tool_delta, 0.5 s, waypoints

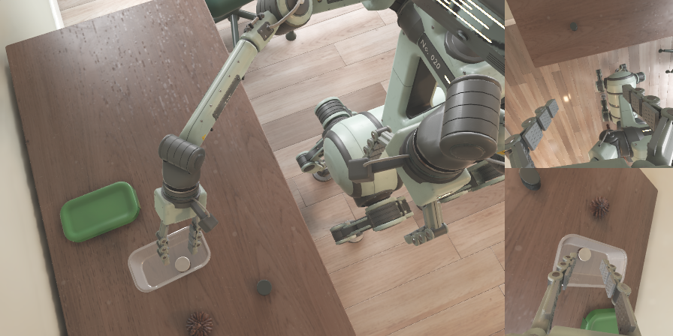R -159 844 148, -14 85 -50, -84 -37 -40, 48. L 194 584 179, 0 100 0, -37 0 93, 116. Camera 914, -1 93 36, 100 1 0

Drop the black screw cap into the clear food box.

R536493473502499504500 L500500500
